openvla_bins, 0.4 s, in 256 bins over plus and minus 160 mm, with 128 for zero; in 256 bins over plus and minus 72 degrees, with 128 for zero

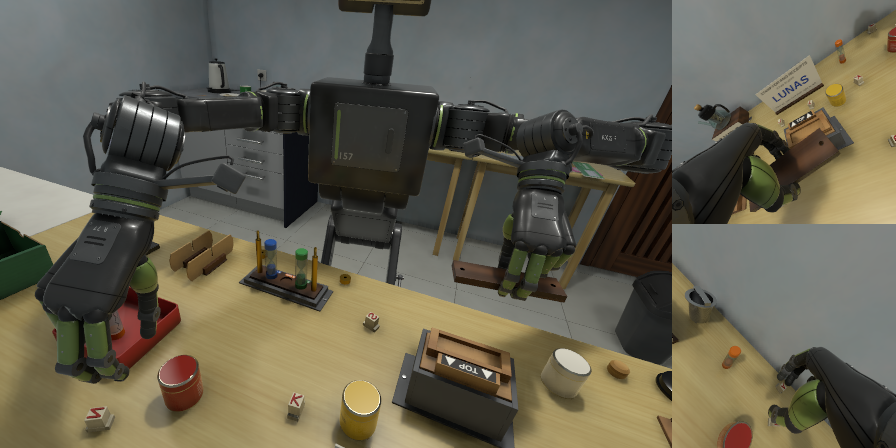R -217 129 344, -7 87 49, -18 47 -87, 36, tips 15 21 125, 23 72 126, 6 72 125, -10 40 66, -21 39 60. L 262 84 499, -7 87 50, 24 -47 85, 38, tips 16 -19 124, 24 -72 125, 6 -72 125, -10 -43 56, -22 -42 51. Base. Camera 466, 7 -88 -48

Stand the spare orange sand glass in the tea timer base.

130 126 128 128 128 128 94 128 128 128 128 127 128 128 128 128 128 128 128 128 128 128 130 127 129 128 128 128 61 128 128 127 129 128 128 128 128 128 128 128 128 128 128 128 166 154 139
